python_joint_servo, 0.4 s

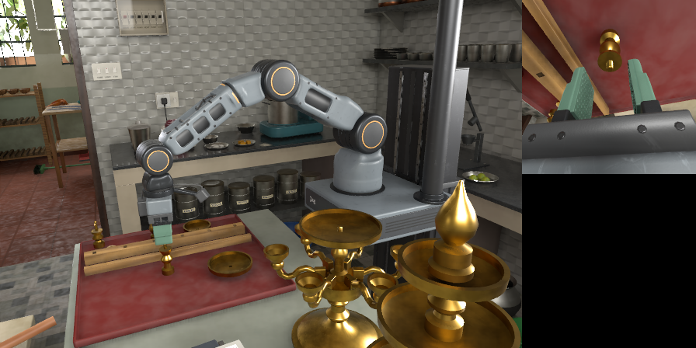R joints -5 53 69 0 58 -166, 634 51 109, 0 -1 -100, 15 99 -1, 42. Torso joints 569. Base. Camera 727 946 528, -34 -89 -31, -93 37 -3
arm.servo_j([-0.090, 0.922, 1.204, -0.006, 1.017, -2.896])
arm.gripper.move(0.042)
torso.move(0.569)
base.move(0.000, 0.000, 0.000)

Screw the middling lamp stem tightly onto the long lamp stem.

arm.servo_j([-0.089, 0.963, 1.223, 0.003, 0.946, -2.894])
